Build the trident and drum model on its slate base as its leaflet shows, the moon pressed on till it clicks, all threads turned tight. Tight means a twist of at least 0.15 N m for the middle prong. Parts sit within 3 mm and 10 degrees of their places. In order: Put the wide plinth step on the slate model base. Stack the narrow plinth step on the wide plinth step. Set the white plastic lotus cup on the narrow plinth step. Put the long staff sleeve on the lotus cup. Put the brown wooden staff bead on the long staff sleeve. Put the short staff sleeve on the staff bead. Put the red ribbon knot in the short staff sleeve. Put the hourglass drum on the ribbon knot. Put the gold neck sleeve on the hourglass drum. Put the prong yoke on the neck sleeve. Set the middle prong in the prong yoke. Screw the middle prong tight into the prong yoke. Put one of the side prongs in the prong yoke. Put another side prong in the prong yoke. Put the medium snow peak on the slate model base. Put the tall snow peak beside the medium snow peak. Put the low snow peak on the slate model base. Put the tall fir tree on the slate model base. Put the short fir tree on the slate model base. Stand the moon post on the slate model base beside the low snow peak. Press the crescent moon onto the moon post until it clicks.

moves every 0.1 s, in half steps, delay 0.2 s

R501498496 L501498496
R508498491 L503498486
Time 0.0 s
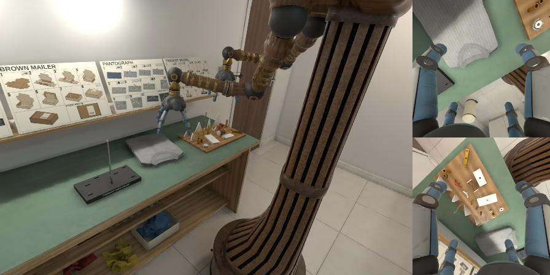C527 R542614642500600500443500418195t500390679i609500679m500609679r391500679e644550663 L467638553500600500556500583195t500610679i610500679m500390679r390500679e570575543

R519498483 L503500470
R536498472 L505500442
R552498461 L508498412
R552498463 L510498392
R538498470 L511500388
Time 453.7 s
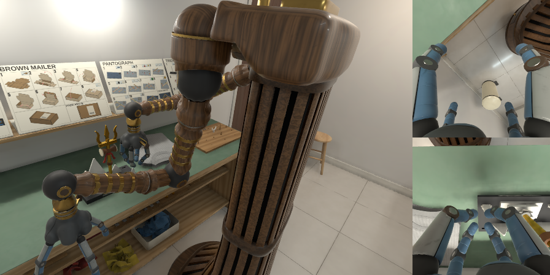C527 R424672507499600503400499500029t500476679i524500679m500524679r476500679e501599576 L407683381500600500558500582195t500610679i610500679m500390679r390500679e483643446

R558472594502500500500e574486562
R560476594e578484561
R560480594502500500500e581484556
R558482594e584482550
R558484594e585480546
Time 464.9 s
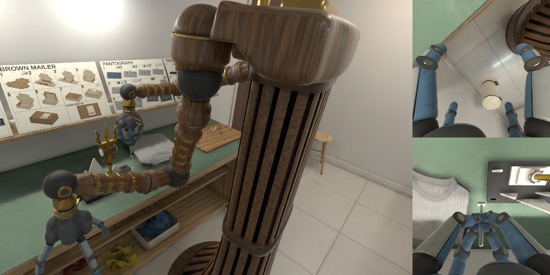C527 R412658532498600503400498499002t500490679i510500679m500511679r489500679e499586585 L407683381500600500558500582195t500610679i610500679m500390679r390500679e483643446

R489514484
R497506495
R502502498
hold
hold
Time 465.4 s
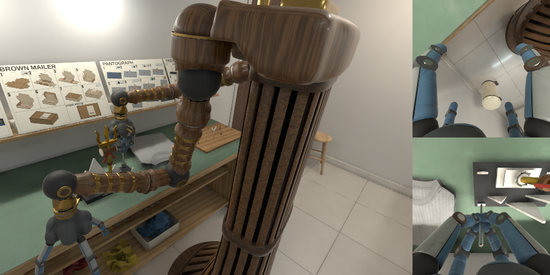C527 R404664522497600503400497499002t500490679i510500679m500511679r489500679e493587578 L407683381500600500558500582195t500610679i610500679m500390679r390500679e483643446

hold
R502498500
hold
R503500505
hold
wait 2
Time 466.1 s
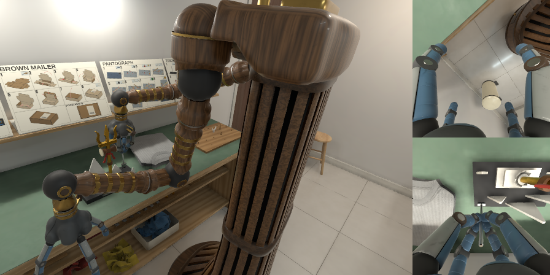C527 R404664522497600503400497499002t500490679i510500679m500511679r489500679e493588578 L407683381500600500558500582195t500610679i610500679m500390679r390500679e483643446

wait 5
R504500499502500502500
R506502499504500503500
R506508499506500503500
R504512499505500505500
R504516499
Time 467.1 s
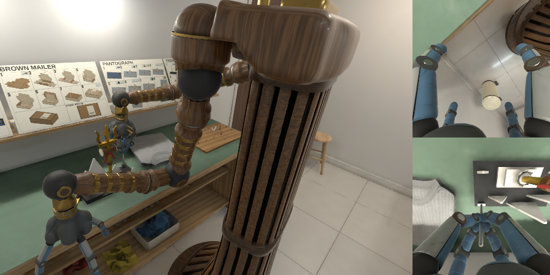C527 R404665522496600504400496499002t500490679i510500679m500511679r489500679e493588578 L407683381500600500558500582195t500610679i610500679m500390679r390500679e483643446

R504518499
R502514500
R502508500
hold
hold
